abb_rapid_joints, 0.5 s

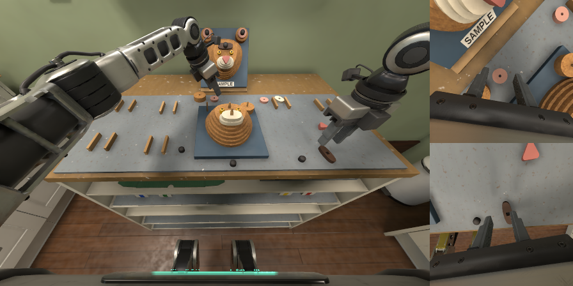R joints 121 71 -117 119 99 -87 36, 369 -308 67, 0 0 -100, 16 -99 0, 34. L joints 85 5 -73 41 85 -74 -25, 638 3 59, 22 -36 -91, -86 -51 0, 48. Torso joints 342. Base. Head 0 50. Camera 117 0 351, 64 0 -77, 0 -100 0
T_ROB_R: MoveAbsJ [120.8,71.2,-117.3,118.9,99.3,-87.1,35.8], vmax, fine, tool0;
T_ROB_R: g_MoveTo 34.0;
T_ROB_L: MoveAbsJ [85.4,4.5,-73.5,41.1,85.0,-74.4,-25.1], vmax, fine, tool0;
T_ROB_L: g_MoveTo 47.6;
Set_torso [342.4];
Set_base [0.0,0.0,0.0];
Set_head [0.1,50.0];

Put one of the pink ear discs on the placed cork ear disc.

T_ROB_R: MoveAbsJ [120.3,75.3,-118.1,120.8,97.0,-87.8,33.7], vmax, fine, tool0;
T_ROB_L: MoveAbsJ [85.4,4.3,-73.5,40.7,85.0,-74.3,-25.4], vmax, fine, tool0;
